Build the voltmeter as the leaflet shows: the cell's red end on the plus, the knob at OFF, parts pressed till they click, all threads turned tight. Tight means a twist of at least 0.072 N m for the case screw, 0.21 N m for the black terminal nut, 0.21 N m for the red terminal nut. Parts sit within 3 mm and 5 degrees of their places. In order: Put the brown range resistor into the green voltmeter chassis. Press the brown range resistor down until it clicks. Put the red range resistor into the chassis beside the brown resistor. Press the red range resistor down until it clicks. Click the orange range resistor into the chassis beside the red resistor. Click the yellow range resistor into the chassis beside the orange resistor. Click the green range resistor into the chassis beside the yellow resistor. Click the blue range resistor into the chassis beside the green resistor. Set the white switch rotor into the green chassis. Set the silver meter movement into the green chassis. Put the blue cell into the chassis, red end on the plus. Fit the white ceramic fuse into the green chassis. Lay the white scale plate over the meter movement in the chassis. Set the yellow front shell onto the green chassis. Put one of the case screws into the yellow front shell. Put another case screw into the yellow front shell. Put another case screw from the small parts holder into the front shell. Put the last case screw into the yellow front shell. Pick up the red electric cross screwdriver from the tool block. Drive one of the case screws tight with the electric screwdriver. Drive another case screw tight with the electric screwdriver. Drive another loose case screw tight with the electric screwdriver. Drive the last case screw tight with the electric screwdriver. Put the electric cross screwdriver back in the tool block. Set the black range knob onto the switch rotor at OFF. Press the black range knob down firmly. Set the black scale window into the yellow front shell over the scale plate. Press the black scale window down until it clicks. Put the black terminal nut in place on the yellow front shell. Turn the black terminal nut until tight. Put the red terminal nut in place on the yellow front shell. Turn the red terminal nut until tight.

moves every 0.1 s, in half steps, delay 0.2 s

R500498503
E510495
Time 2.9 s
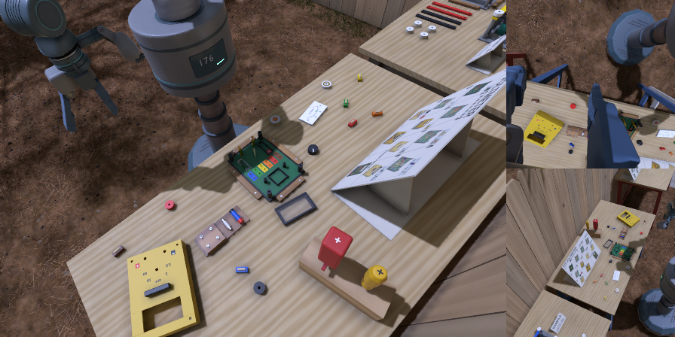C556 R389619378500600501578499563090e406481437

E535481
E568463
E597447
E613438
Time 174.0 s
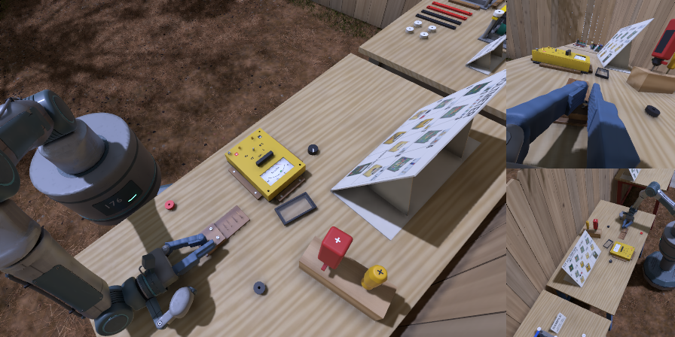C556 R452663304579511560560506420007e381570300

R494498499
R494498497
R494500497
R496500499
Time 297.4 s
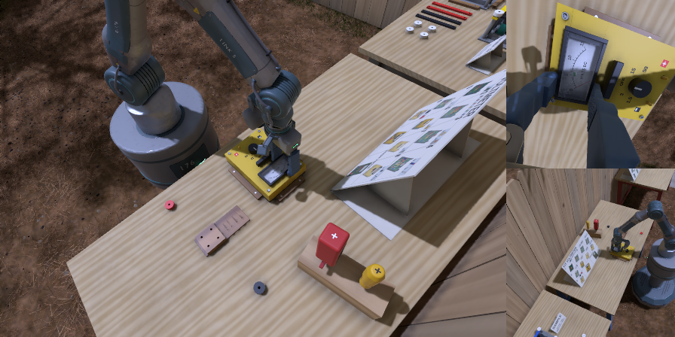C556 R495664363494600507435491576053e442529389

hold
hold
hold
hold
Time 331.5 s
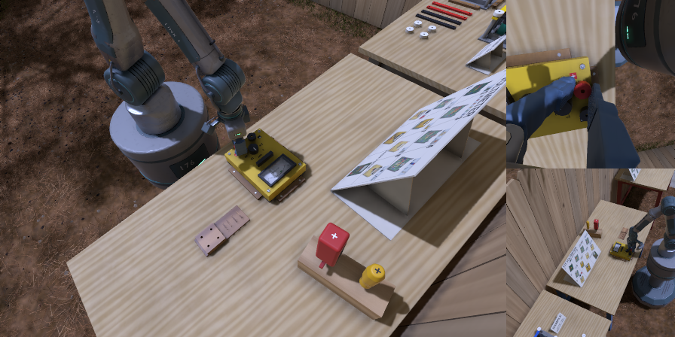C556 R466662379495599511471488595027e422520398

R508500500501598498500
R510500498500614500500
R508500498500608500510
R504500499500568500507
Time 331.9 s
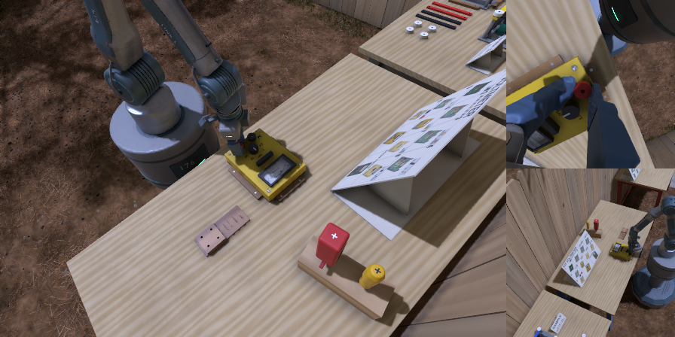C556 R468662379502599512527488596027e420520398

R500498500502524499500
R497498499
hold
R498490501
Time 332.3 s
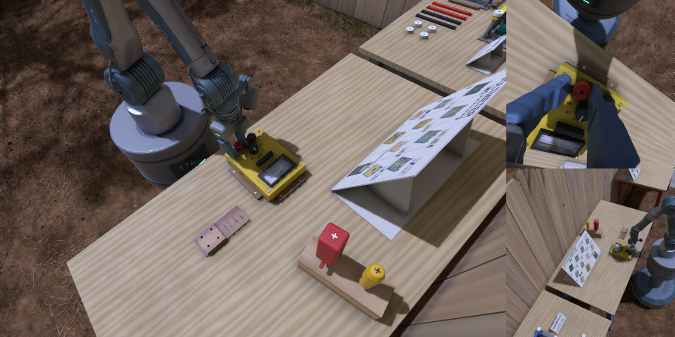C556 R469662378505599512554487583034e420519398

R498482501
R497478502
R496478500500500507500
R483484489501500542500
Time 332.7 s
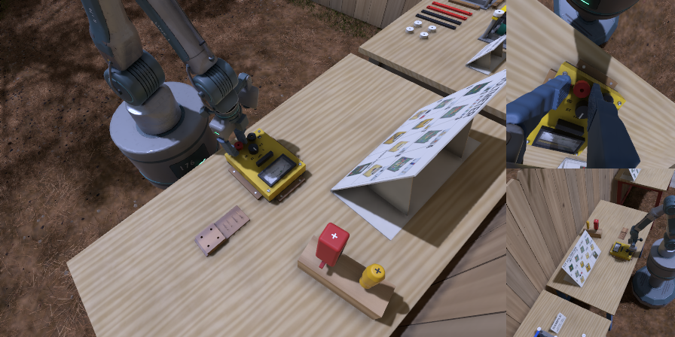C556 R468660379505599512554487583034e417519400

R472490475501500575500
R480500477500500558500
R489508491499498523500
R476506497
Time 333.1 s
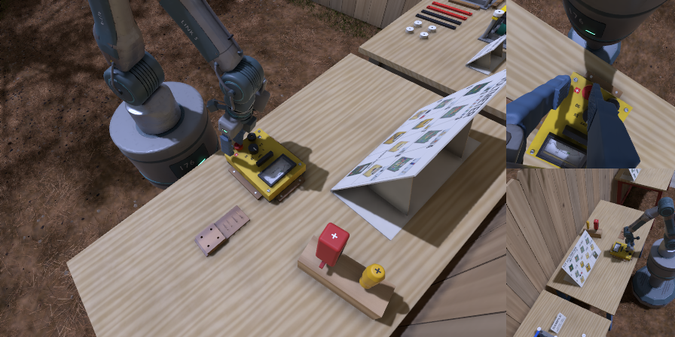C556 R465658375469594512555507583034e431523395

R466506497501500502500
R468506510
R479506527
R497506534
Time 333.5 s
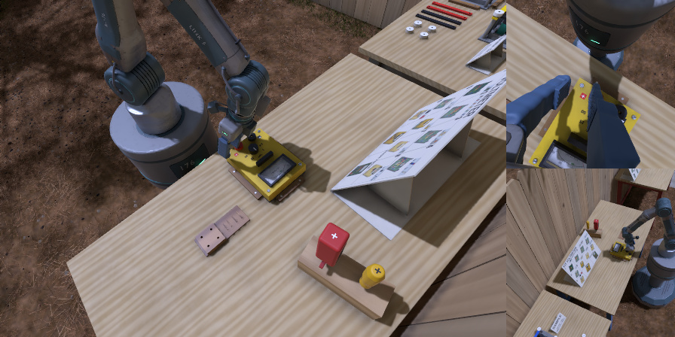C556 R461658374468594512555508583034e429523395

R516506530
R530506511
R530506491
R516506474
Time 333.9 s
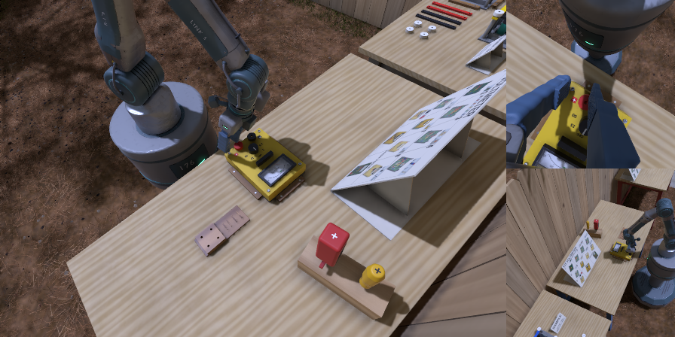C556 R463658379467594512555509583034e431523396

R496506466
R476506476
R463508492
R466506514
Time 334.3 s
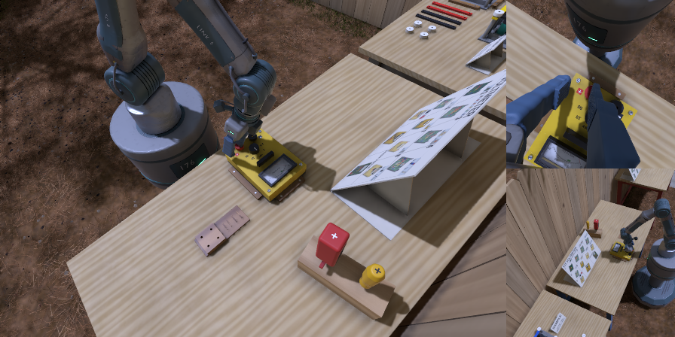C556 R464658374467594512555508583034e432524394

R476506532
R498506536
R516506530
R529506509
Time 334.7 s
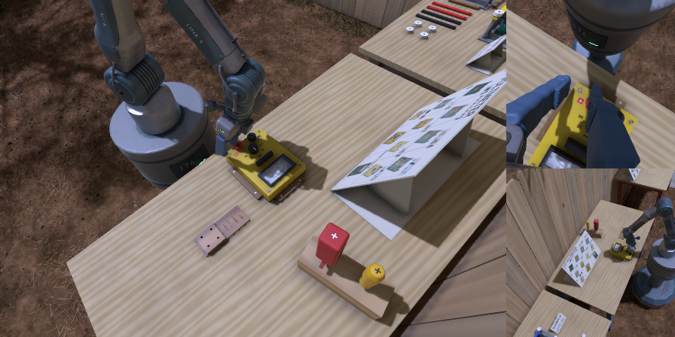C556 R461658378467594511555509583034e429522396

R529506489
R516506474
R496506466
R476506476
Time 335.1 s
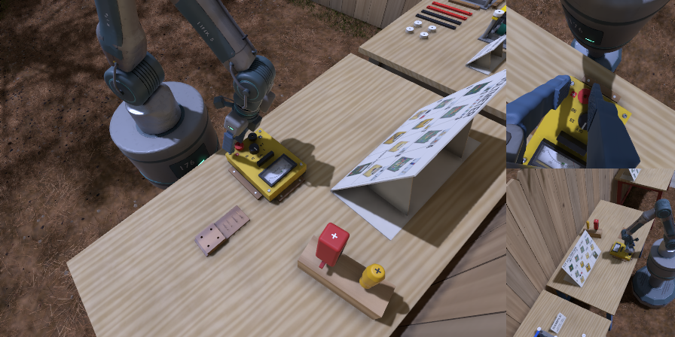C556 R466658377467593512554509583034e433524395

R464506491
R466506514
R476506532
R498506536
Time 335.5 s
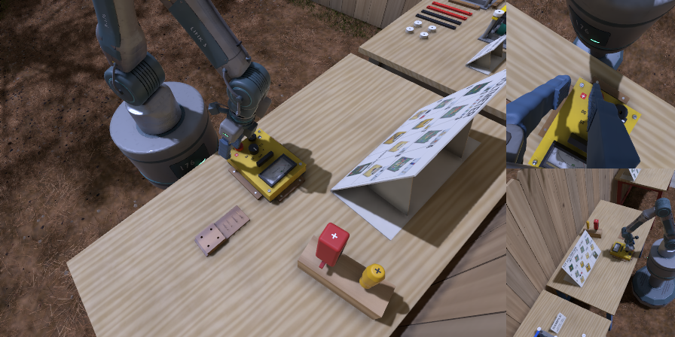C556 R461658374467594512555508583034e430523394

R518506529
R529506509
R529506489
R515506472
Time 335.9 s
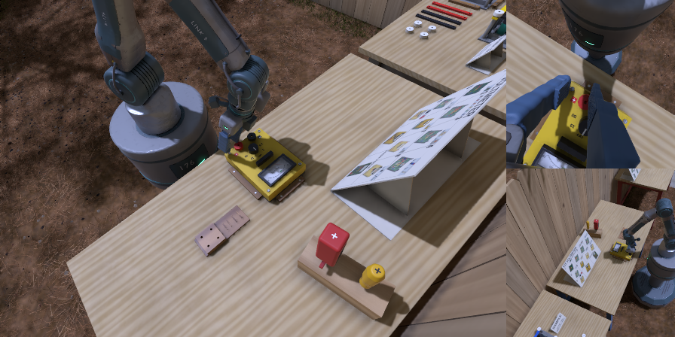C556 R463658379467594512555509583034e431523396

R496506466
R476506476
R465506492
R466506514
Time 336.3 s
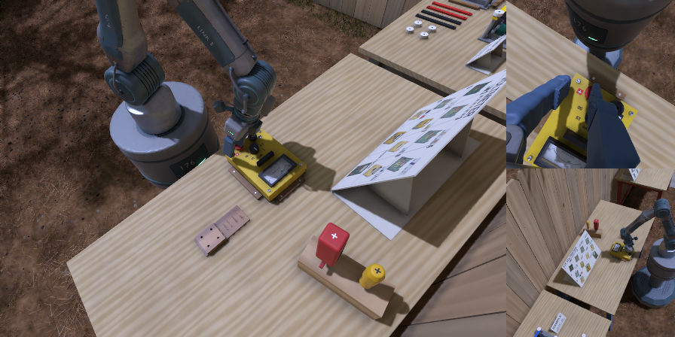C556 R464658374467594512555508583034e432524394

R475506530
R497506534
R518506529
R530506511
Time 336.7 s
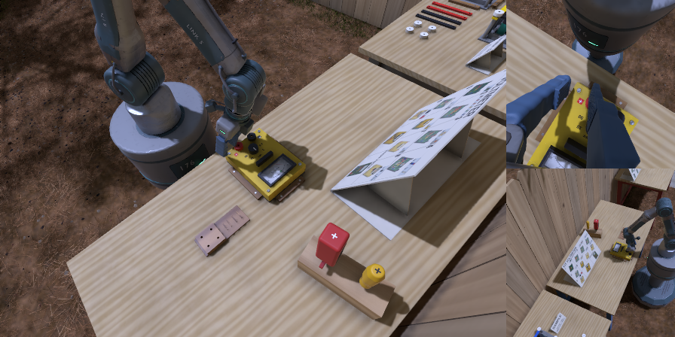C556 R460658378467594512555509583034e429523396

R529506489
R516506471
R496506466
R476506476
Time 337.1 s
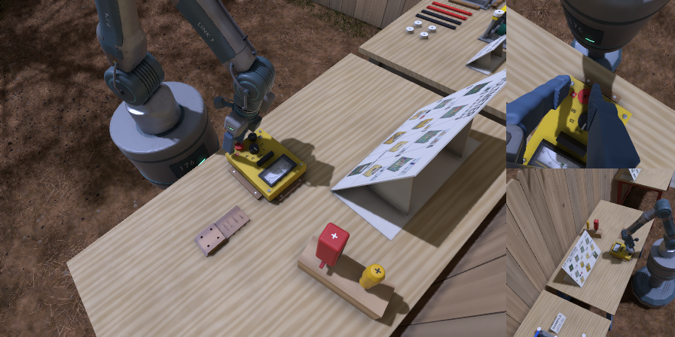C556 R466658377467593512554509583034e433524395

R465506492
R466506514
R476506532
R498506536
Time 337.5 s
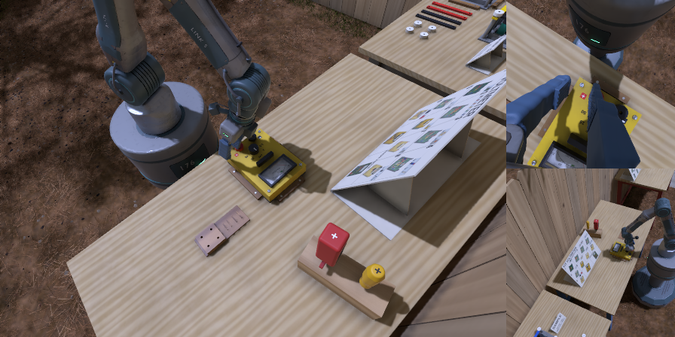C556 R461658375468594512555508583034e430523394

R518506529
R529506509
R529506489
R515506472
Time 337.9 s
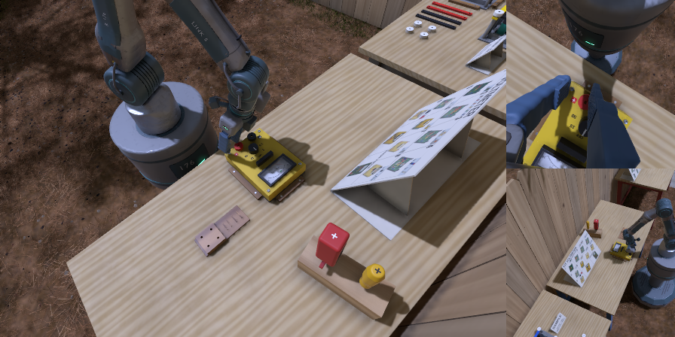C556 R463658379467594512555509583034e432523396

R496506466
R479506473
R465506488
R464508511
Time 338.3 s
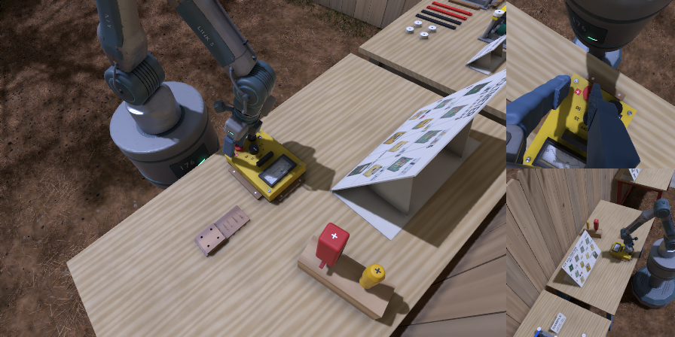C556 R464659374468594513554508584034e432524393

R472506529
R493506536
R513506532
R525506512
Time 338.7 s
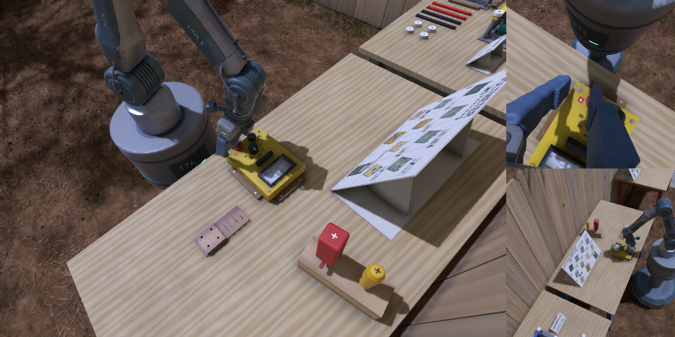C556 R461659377468594512555509583034e430523396

R531508493
R521508475
R506508467
R498508472
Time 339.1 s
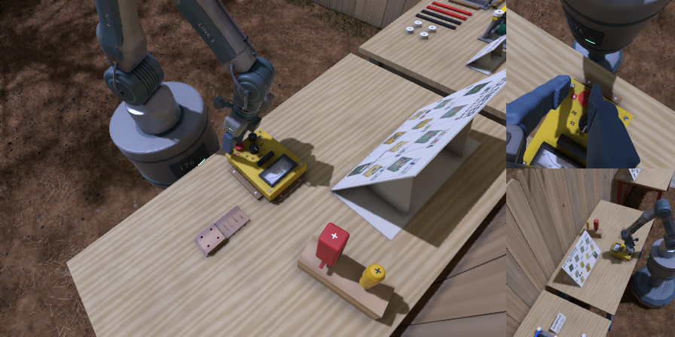C556 R465658376466593512554509583034e434524395

hold
hold
hold
R498496497
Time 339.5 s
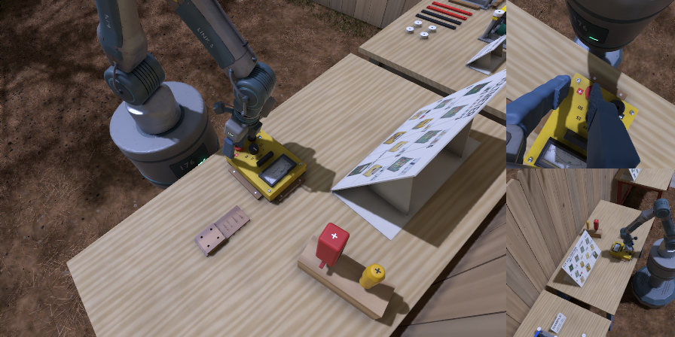C556 R465659374467593513554508584034e433525393

R496488498499494496500
R497492509507458478500
R498498523513422462500
R500502527514412455500
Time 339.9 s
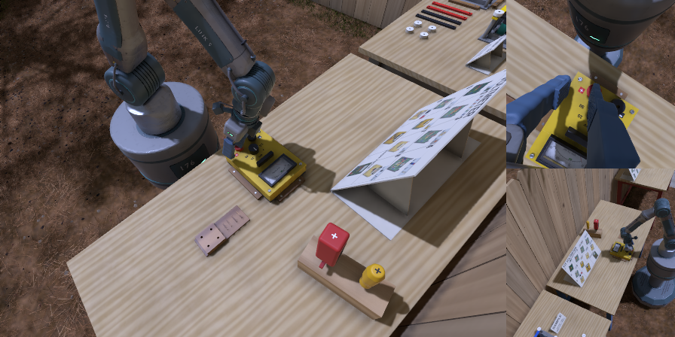C556 R465658374472595511543503590034e429523395

R502504522515414456503
R499508514511432471500
R498516506505456486500
R498520502501476496500
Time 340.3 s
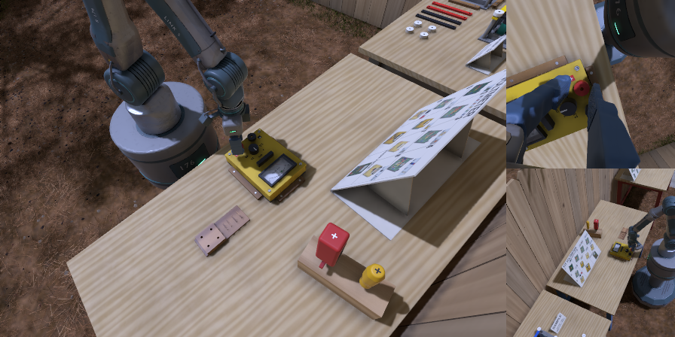C556 R466660379495599511478488597037e419519400

R498518499500490500479
R498510499
R498502499
R500498500500532500500
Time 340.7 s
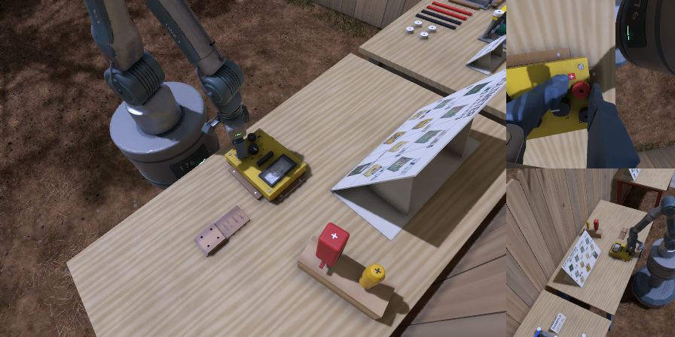C556 R466663379495599511471488595032e422520398

R506498500500580500500
R509498498500608500500
R510498496500618498500
R509498494502620498500
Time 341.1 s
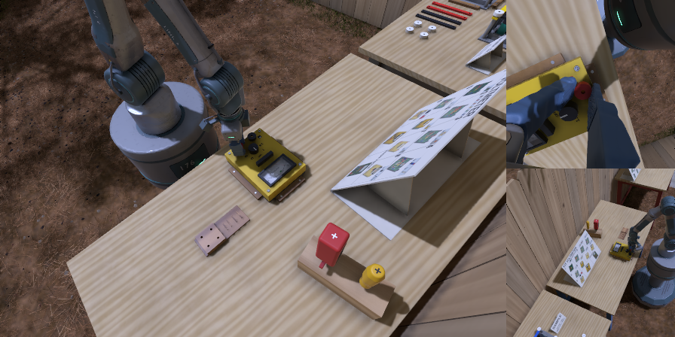C556 R468663379501599512529488595025e422520398

R509498490502620499500
R505498489502590499500
R501500496501542499500
hold
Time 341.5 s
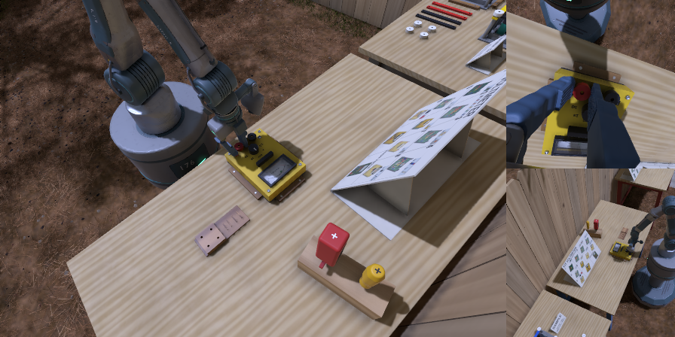C556 R469663377509599508583488555026e419519399

hold
R500498496501548498500
R502498489501596498500
R498500488501610498500
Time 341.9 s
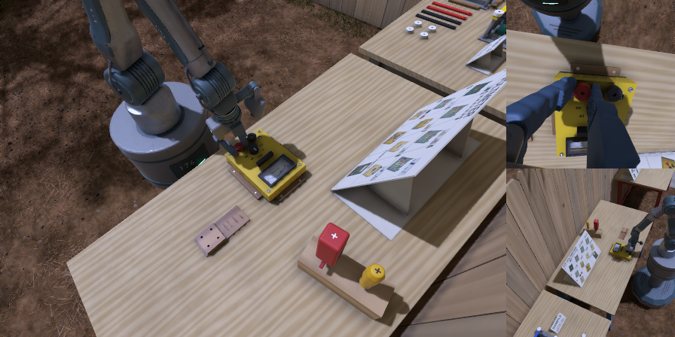C556 R470663376511599506595488530027e419519399

R496500489500604498500
R494500494500574498500
R496500499500532498500
hold
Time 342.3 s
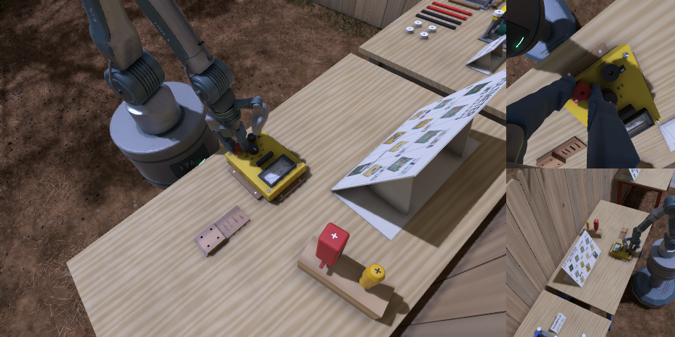C556 R470663374512599498595488471025e418519400

hold
R495500497500530500500
R494500496500560500500
R491500495502572499500
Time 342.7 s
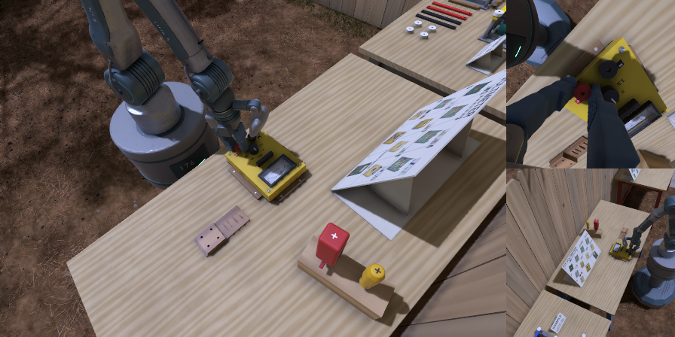C556 R470663374512599496589488456026e418519401

R491500496502568499500
R492500499500544500500
hold
R496500502
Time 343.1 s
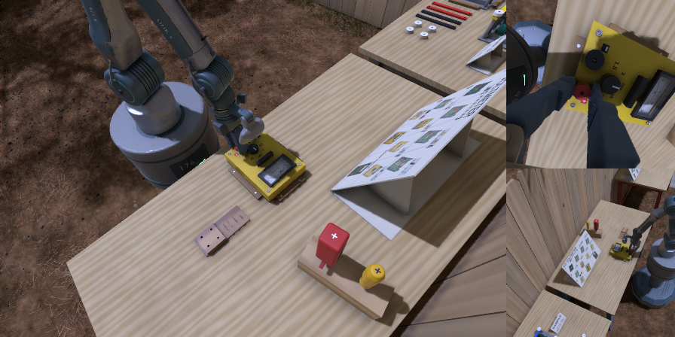C556 R469663373509599492565488425027e418519401

hold
R494500500500506500500
R493500499500538500500
R488500498500572500500
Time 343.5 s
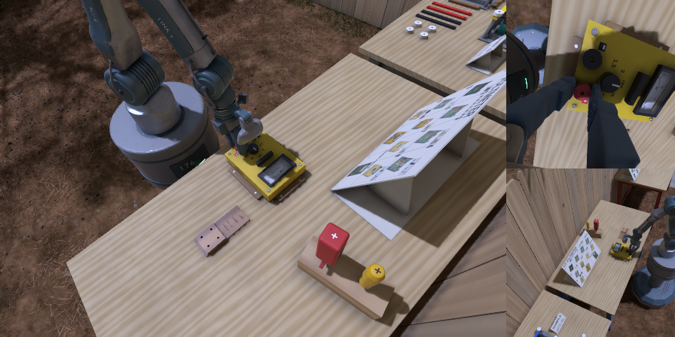C556 R469663373509599492564488424026e418519401

R487500498500586500500
R487500500500584500500
R489500501500556500500
R492502503500522500500
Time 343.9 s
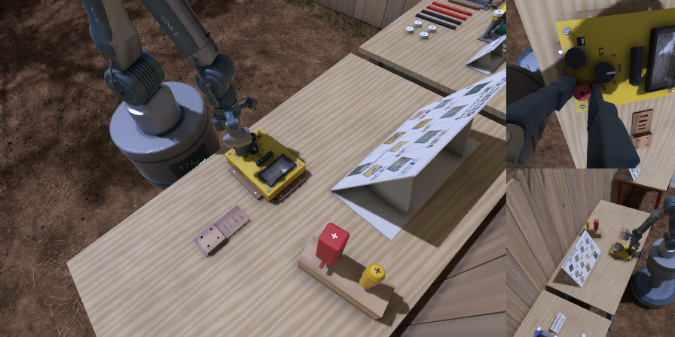C556 R467663372504599488513488402027e419519402

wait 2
R496500504
R496500504500502500510
R496500504500502500507
hold
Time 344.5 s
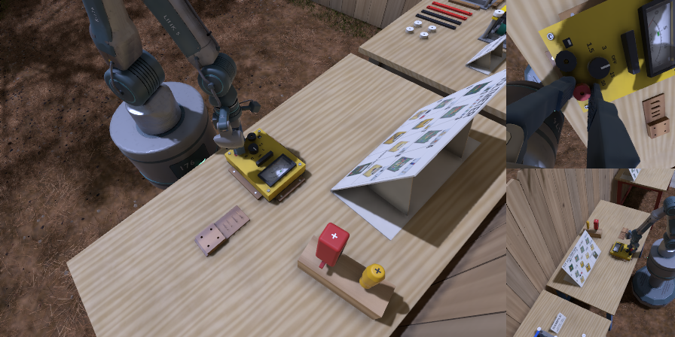C556 R467663372503599488504488401027e419519402

hold
hold
hold
hold
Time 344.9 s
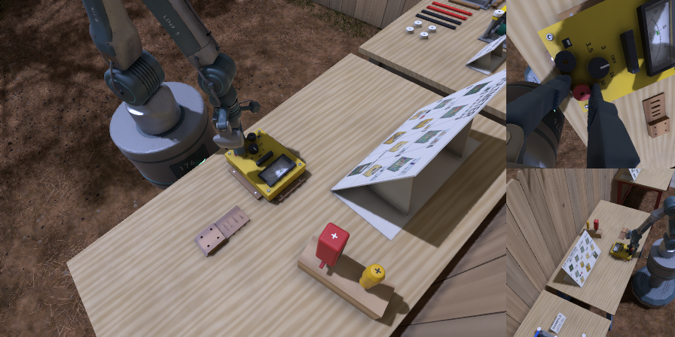C556 R467663371503599488503488401034e419519402

hold
R494500500500492502500
R494500498500480502500
R500500498500454500500
R506498501500438500482
R504498503500456500500
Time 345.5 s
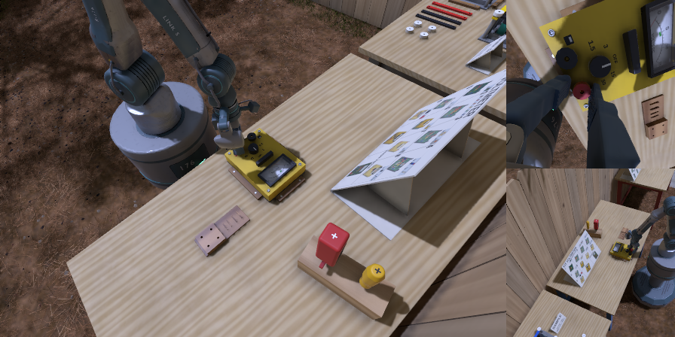C556 R466663371503599488514488402034e419519401

hold
R497498501
hold
hold
